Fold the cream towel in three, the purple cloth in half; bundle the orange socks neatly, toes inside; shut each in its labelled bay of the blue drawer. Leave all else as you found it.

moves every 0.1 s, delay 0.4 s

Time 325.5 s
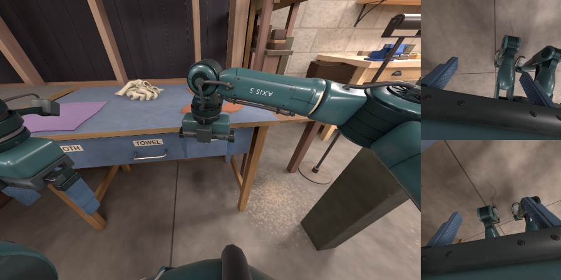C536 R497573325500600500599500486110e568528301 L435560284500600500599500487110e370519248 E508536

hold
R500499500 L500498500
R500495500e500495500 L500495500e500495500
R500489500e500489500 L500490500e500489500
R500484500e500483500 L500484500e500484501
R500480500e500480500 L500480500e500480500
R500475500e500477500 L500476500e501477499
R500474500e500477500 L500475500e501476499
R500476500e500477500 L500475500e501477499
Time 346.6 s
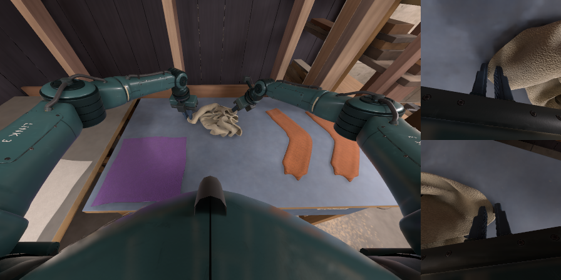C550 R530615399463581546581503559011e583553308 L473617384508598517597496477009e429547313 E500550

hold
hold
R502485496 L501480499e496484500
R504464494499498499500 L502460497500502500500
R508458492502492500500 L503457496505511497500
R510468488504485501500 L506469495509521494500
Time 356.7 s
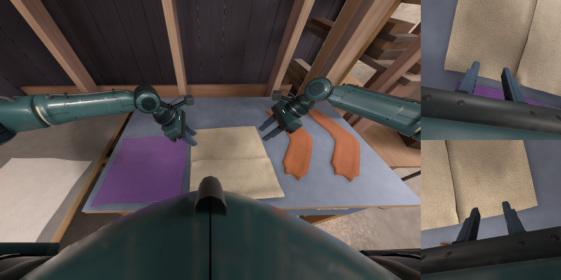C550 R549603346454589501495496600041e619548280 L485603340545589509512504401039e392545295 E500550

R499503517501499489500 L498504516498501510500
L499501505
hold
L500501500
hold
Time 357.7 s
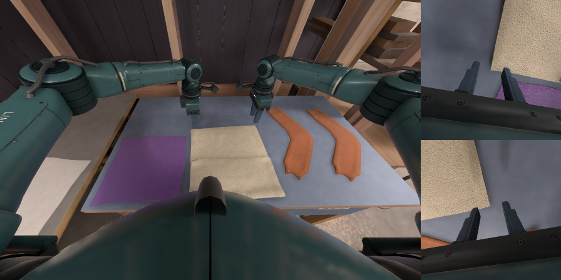C550 R547605369500600501492499600041e588541307 L483606363500600500508500400039e429538313 E500550

R500512497 L501512497
R500505495 L501504495
R501505494 L500505494
R501505494 L500504495
R501506494 L499504494
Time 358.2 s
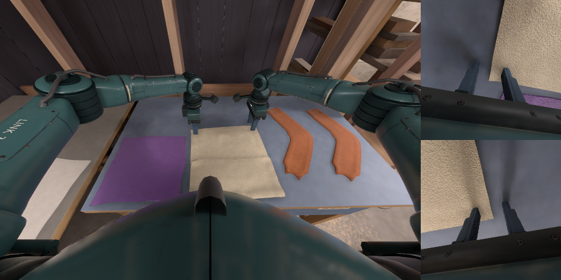C550 R545615367500600501492499600031e588546307 L483616362500600500508500400030e429544313 E500550

R501506495 L499505495
R501505495 L500505496
hold
hold
L499505498
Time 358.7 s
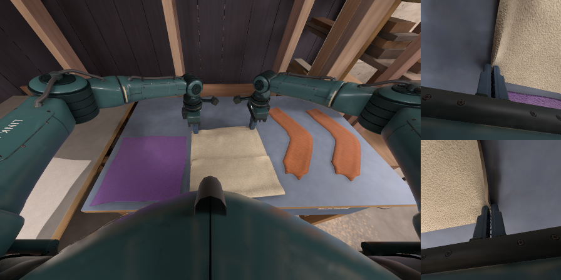C550 R545615365500600501493499600004e591546306 L484616359501600500508500400003e427544313 E500550

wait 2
R502488487 L500487488e493487499
R503471476 L501469476
R503460472 L501458471
R503461470 L501461470500500500500
R503466466e522479484 L502465467
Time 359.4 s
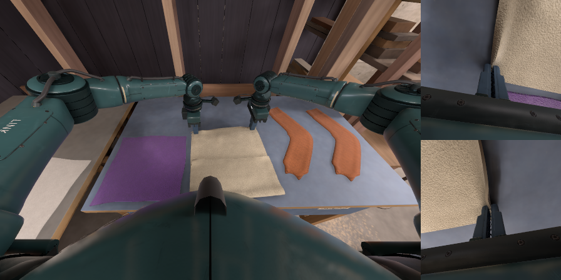C550 R545615363500600501493499600004e591546306 L484616358501600500508500400003e427543312 E500550

R504471461 L503470461500500501500e486480493
R504476456 L503477457e488480493
R504481454 L502483455
R504489452 L503491453
R504497451 L503498452
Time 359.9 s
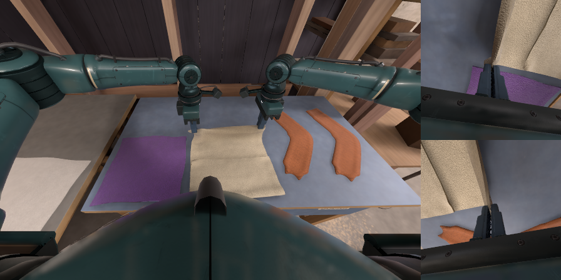C550 R547595344500600501492499600004e605534296 L485594338501600501508501400003e416530309 E500550

R504506451 L504506452
R504513452 L504513454e502499501
R504517453 L503518454
R504517456 L503517458500500500500
R502511473e509502489 L502511474
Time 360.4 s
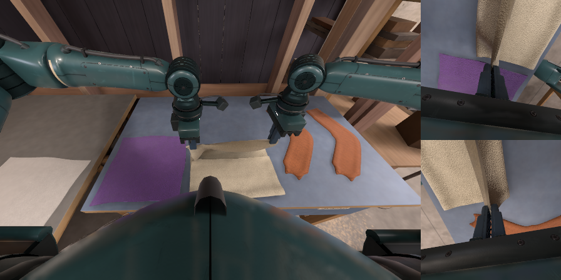C550 R549591319500600501492499600004e616533285 L487590313500600501508500400003e413525307 E500550

R501504491 L501504491
R501501500499500500500
R500500501
hold
R500502499e501496500 L499502499
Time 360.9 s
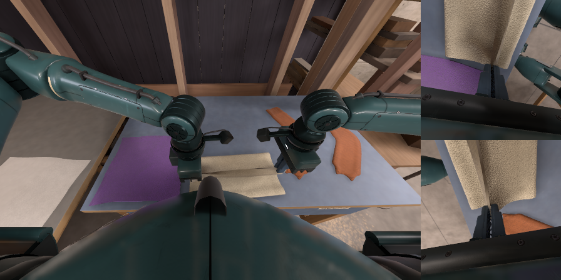C550 R550597301500600500492500600004e621535279 L489597296500600500509500400003e416526308 E500550

R501512490499500500500 L500513492499501500500
R502523481497501500500 L501524484497502500500
R503528477497502499500 L502529480496501500500
R502525478497501499500 L501526481497501499500
R502516485 L500517487
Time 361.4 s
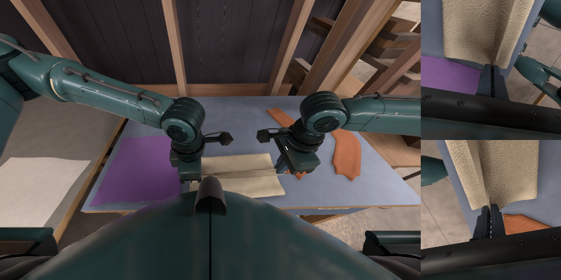C550 R550601300500600499492501600004e622537278 L489600295500600499508499400003e417529309 E500550

hold
hold
hold
hold
R500500500500500500526 L500500500500500501527
